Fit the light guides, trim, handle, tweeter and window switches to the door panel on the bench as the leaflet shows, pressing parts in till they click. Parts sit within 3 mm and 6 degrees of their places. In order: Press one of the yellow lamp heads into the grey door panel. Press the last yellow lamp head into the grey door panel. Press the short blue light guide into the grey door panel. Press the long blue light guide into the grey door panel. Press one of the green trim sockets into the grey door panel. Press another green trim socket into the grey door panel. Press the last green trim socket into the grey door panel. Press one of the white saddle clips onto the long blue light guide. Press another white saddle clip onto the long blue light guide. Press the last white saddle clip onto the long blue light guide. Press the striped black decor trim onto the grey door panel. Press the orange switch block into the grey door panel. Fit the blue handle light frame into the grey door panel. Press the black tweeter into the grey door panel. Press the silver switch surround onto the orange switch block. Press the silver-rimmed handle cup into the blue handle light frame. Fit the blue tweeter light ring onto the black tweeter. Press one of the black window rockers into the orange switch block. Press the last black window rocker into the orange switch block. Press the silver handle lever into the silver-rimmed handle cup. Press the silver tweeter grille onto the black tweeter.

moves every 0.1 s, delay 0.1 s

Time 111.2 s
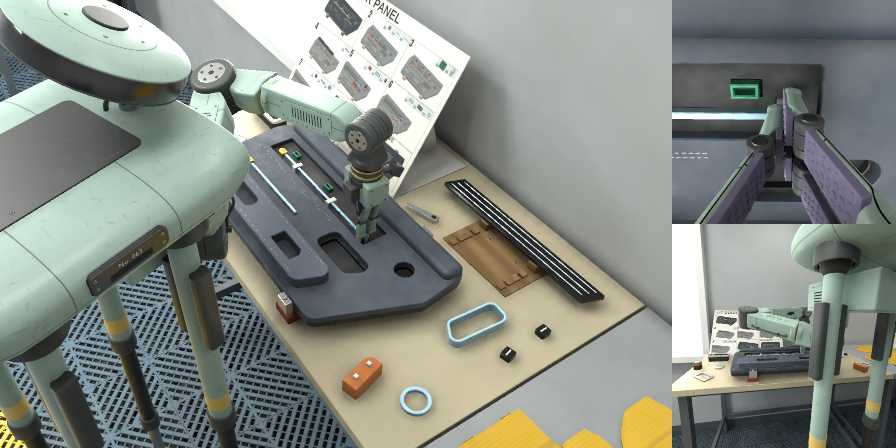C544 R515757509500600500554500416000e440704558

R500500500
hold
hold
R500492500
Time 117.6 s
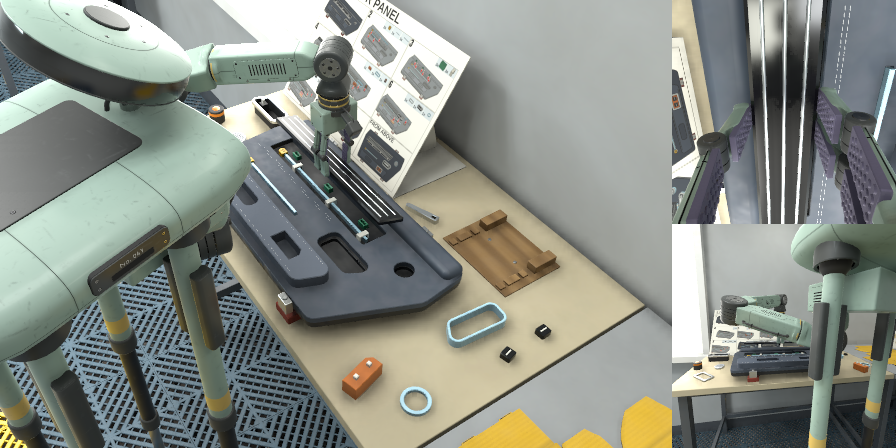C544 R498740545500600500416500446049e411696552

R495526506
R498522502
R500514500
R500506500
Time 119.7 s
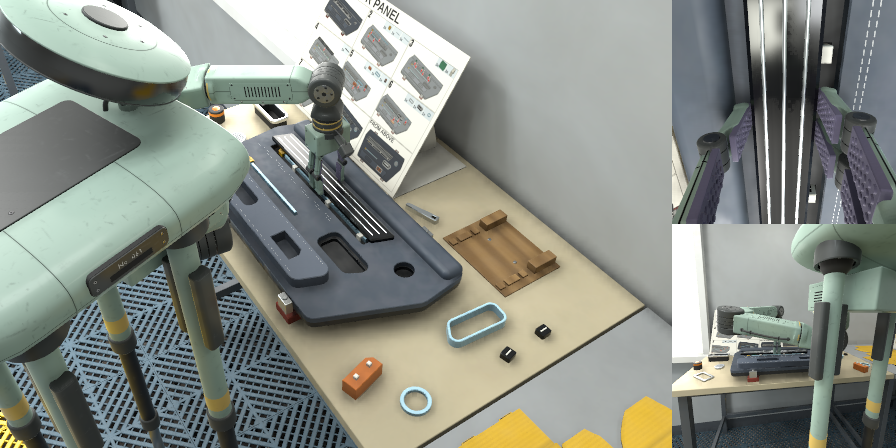C544 R496756547501600500416501446049e406705552

R500496500
hold
hold
R500497500499500501510
R500497500499500501507
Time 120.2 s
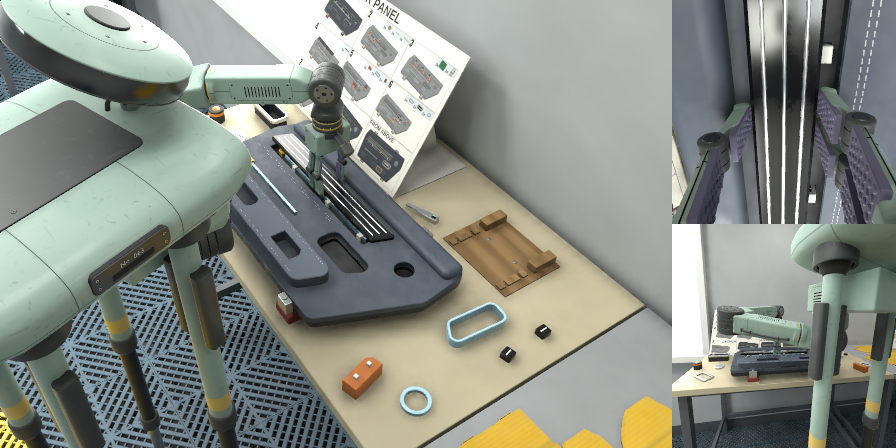C544 R496756547501600500416501446049e406705552

hold
hold
R501497501
R501492501
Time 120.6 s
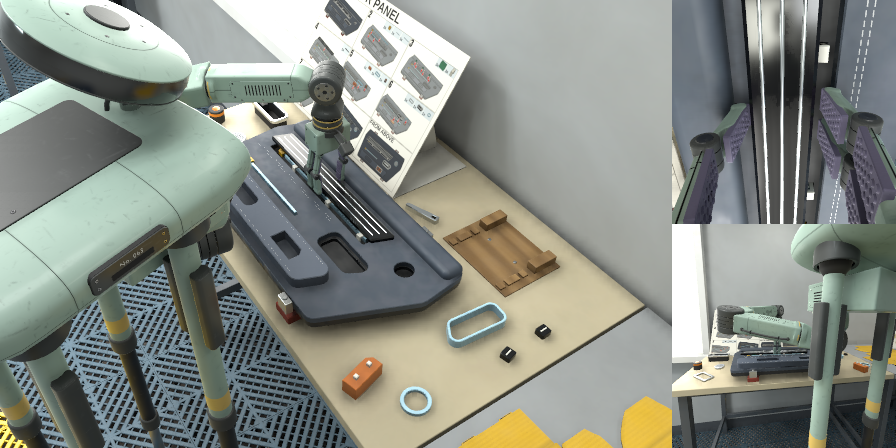C544 R496755547500600499416499446056e406705552

R501484501
R501477500
R500477500
R500483500
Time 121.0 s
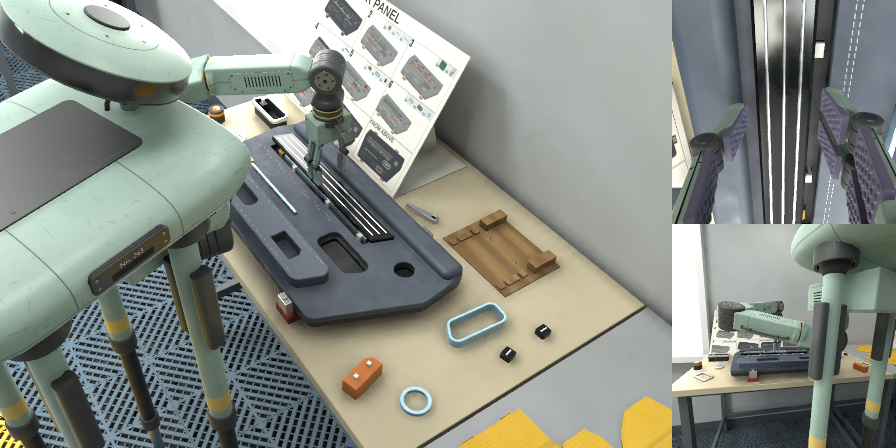C544 R496748547500600500416500446057e407702552

R500490500
hold
hold
hold
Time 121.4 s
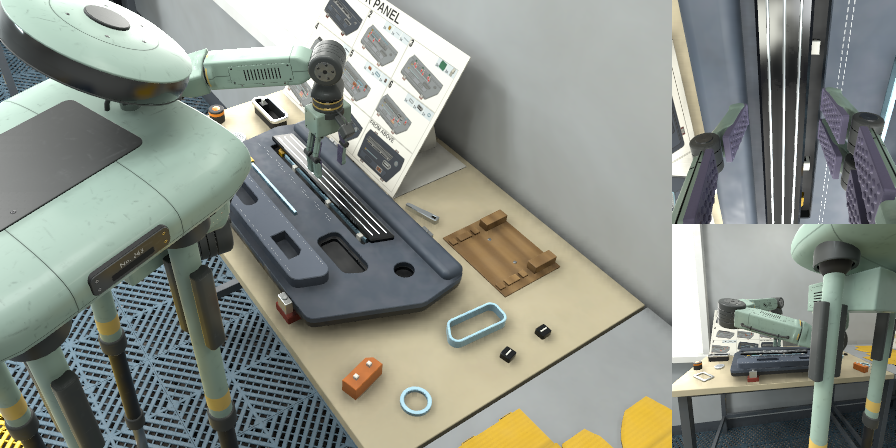C544 R496744547500600500416500446056e407699551

B497503500
B489510500
B479520500
B470528500
B466532500
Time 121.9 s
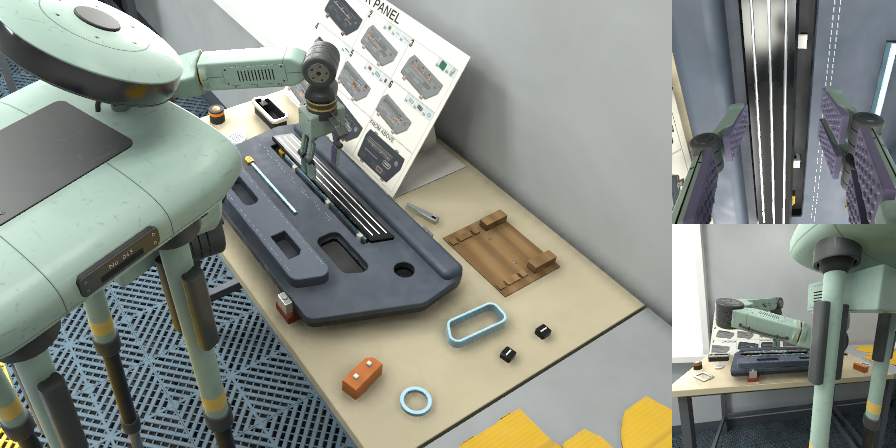C544 R491744547499600499416499446057e402699551

B468530500
B474524500
B484515500
hold
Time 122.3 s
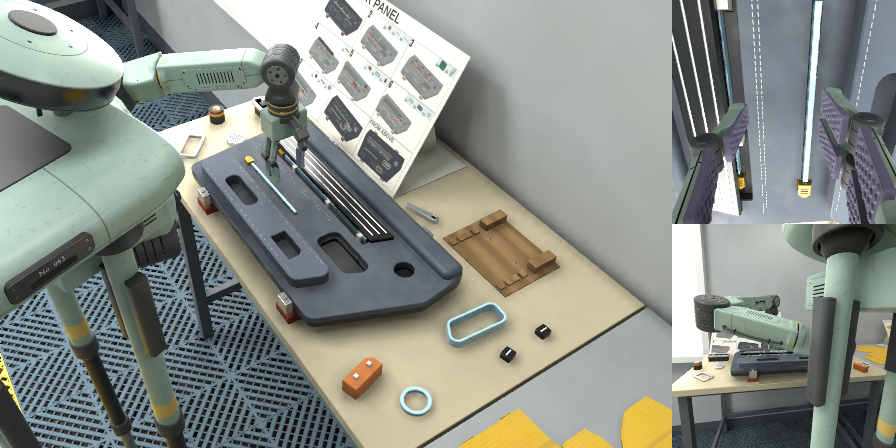C544 R472744544500600500416500446057e383699548

hold
hold
hold
hold
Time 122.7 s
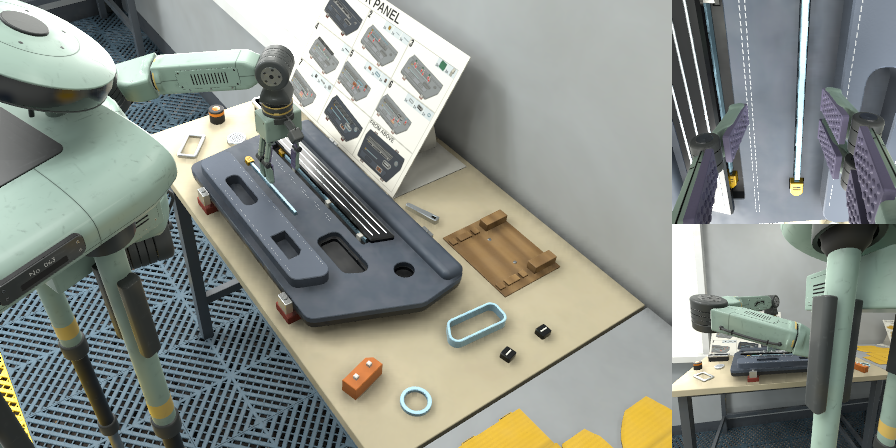C544 R471744544500600499416499446057e382699548

hold
R502500495500498500500
R504499488500495500488
R508499476500489500500
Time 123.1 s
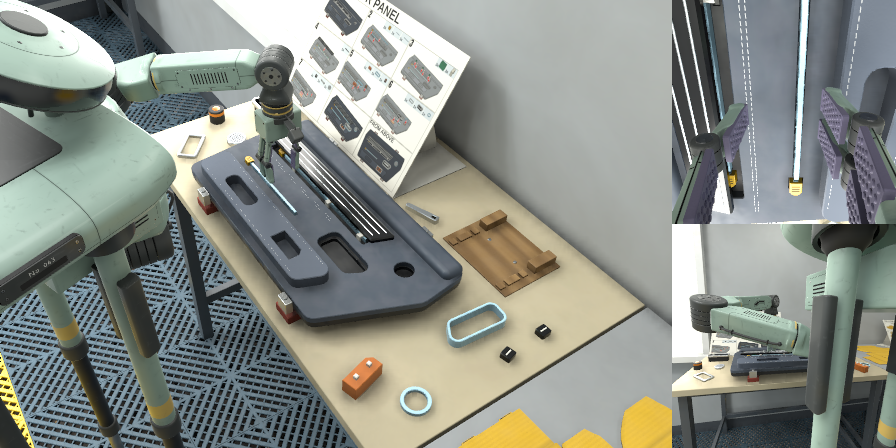C544 R471744543500600499416499445057e382699548

R512500466500485500500
R516500454500480500500
R518500447500476500500
R519500444500475500500
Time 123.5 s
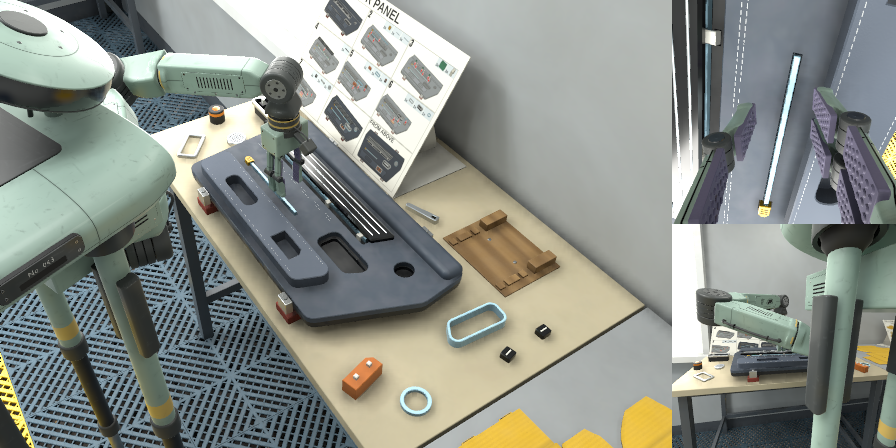C544 R475744529500600500430500429045e388693548

R519500443499475500500e540488503
R519500443499475500500e549503507
R520500442499474499500e554503504
R520500442500474499500e558500499
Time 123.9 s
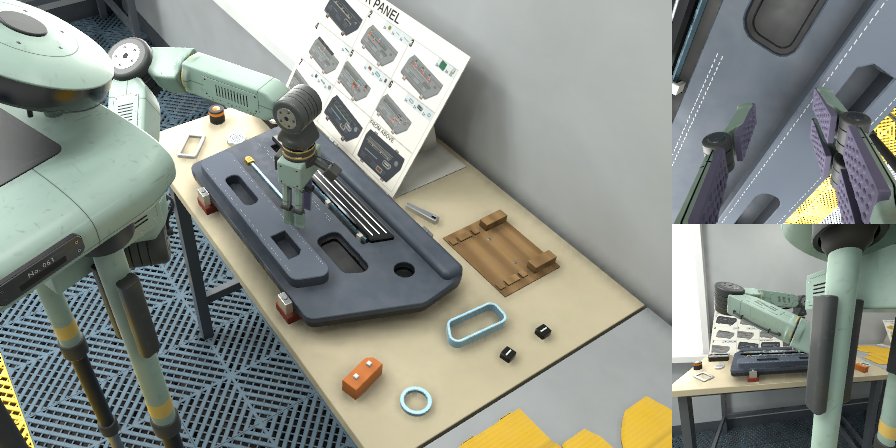C544 R483744505499600500460500408045e405687549

R519500443500474500500e560500495
R520500443499474500500e564503490
R520500443499474500500e564502485
R520500442499474499500e564504479
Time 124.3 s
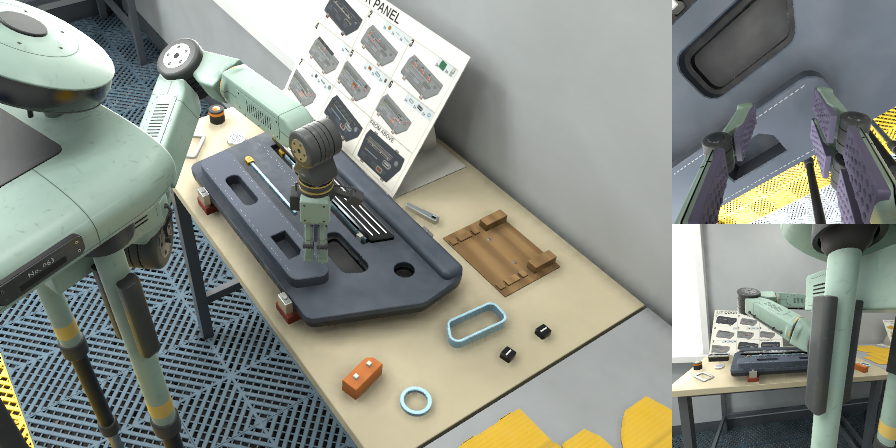C544 R492744481499600501498501400045e431687547

R520500442499474499500e561502473
R519500444499475500500e558504469
R520500444500475500500e555501463
R520505444500475499500e552506460
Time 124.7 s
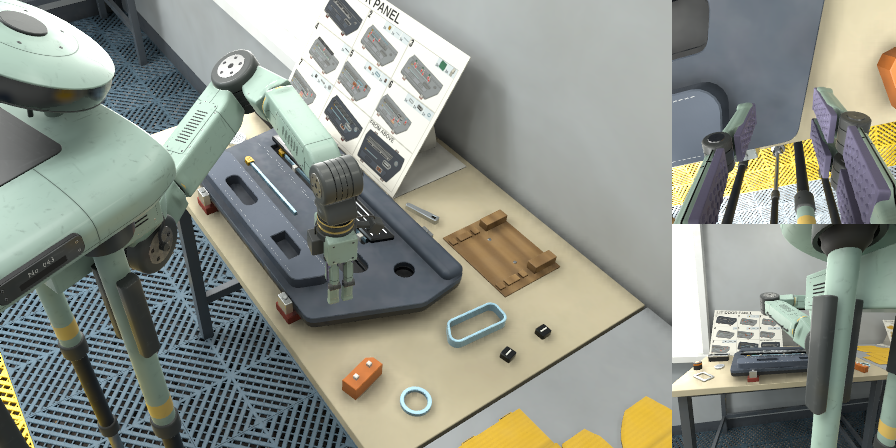C544 R501744456499600500535500406045e458687536

R519510445500475499500e545504459
R516519451499478500500
R514524460499482499500
R510521474499487499500
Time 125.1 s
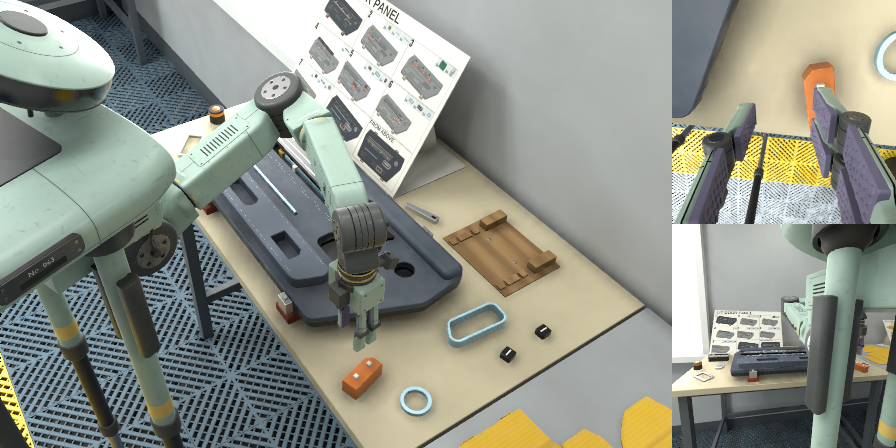C544 R509748433499600501565501424045e478688518

R506514485499492499500
R503507494499496499500
hold
R501500500
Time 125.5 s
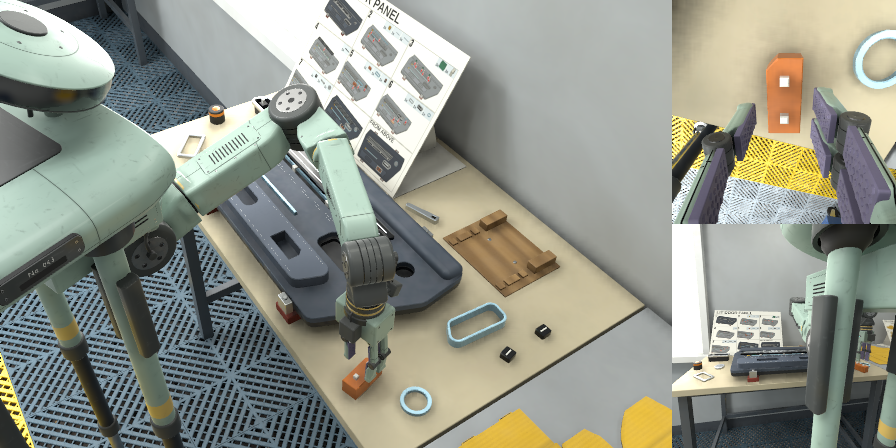C544 R511755425500600500575500434045e484689511

hold
R500501500
R499505500
R499510500
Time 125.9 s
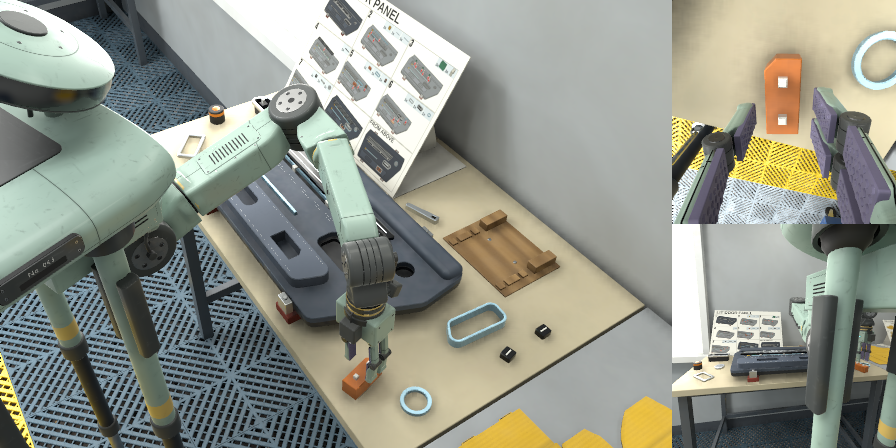C544 R512755425500600500575500434045e484689511

R500514500
R500515500
R500511500
R499507500500501500477
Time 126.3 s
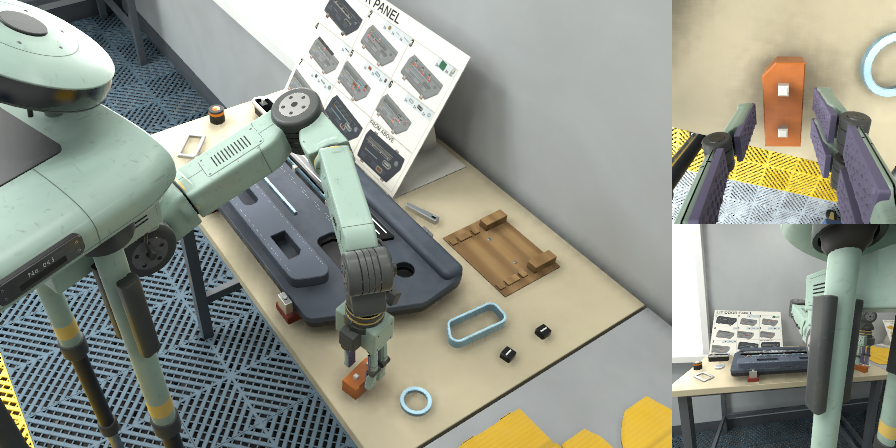C544 R511761425500600500575500434045e484691511

hold
R500501500500500500500
hold
hold
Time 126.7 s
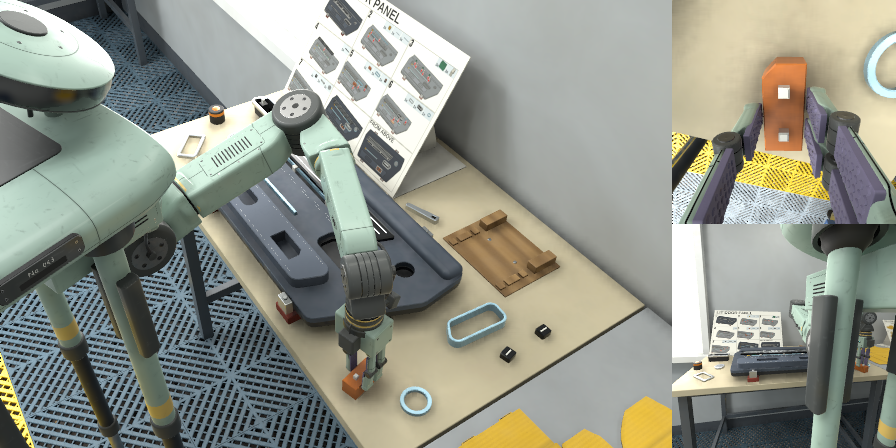C544 R511762425500600500575500434032e485692511

hold
hold
hold
R500499500
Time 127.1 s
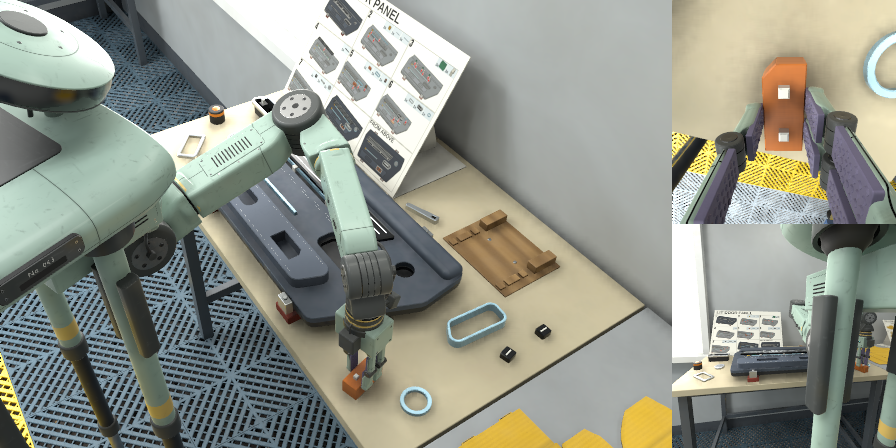C544 R511762425500600500575500434031e485692511

R500493500
R499483502500501500500
R496470508500506500500
R492460515500512500500e486489514
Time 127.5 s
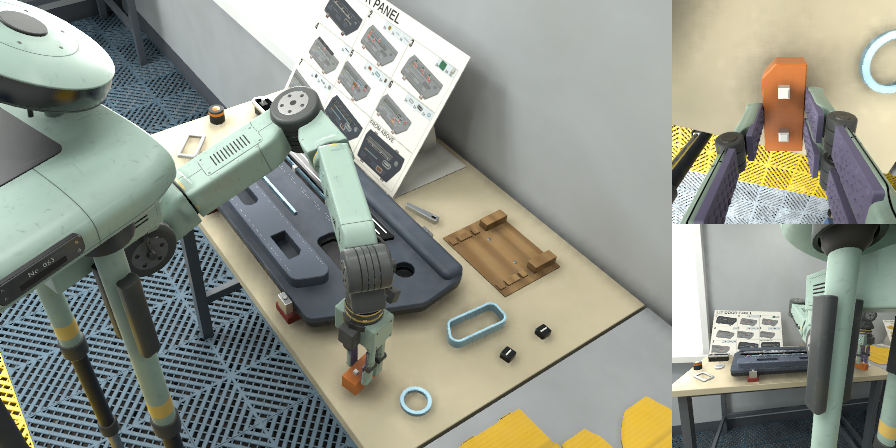C544 R511757425500600500574500432031e484690511

R486458526500520501500e480493523
R481462537500528501500e474500532
R477476546501534501500e471511539
R474489551501538500500
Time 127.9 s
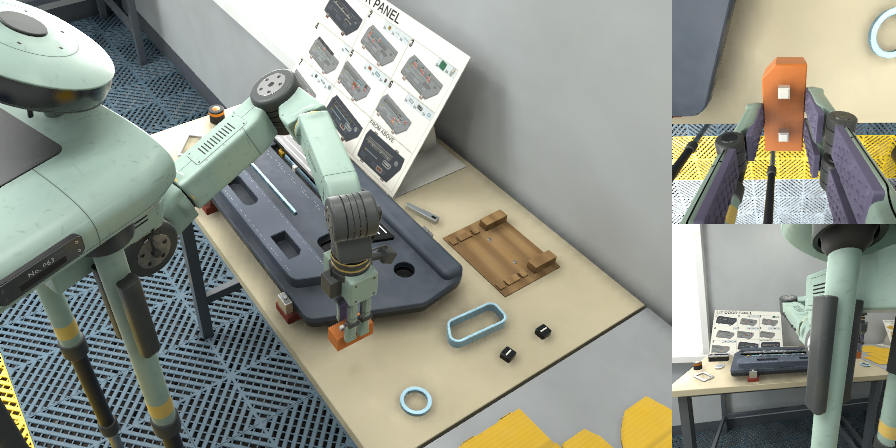C544 R504740438501600499547499412031e475687521

R474497552501539501500e462521542
R473499553501540501500e453514540
R473500554501541501500e444506537
R473500553501540501500e436498532
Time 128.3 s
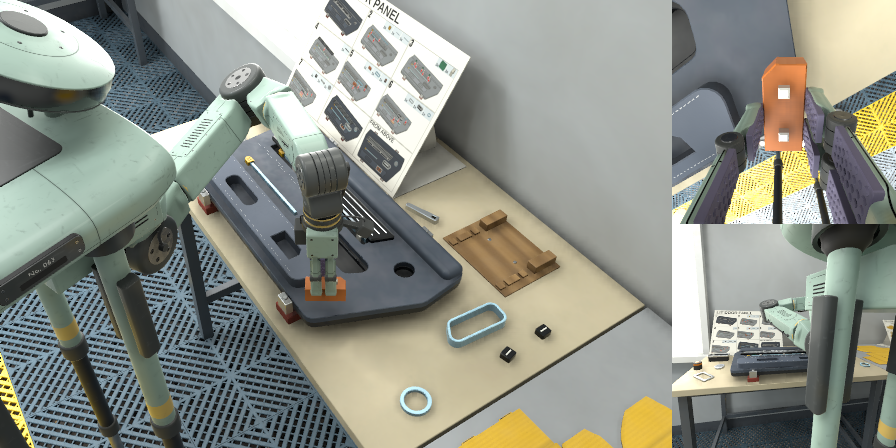C544 R493739460501600499492499400031e458695539

R472501554501540501500e430499527
R473500553500540500500e429505522
R476500548500537501500e433501514
R478500543501533501500e438494506
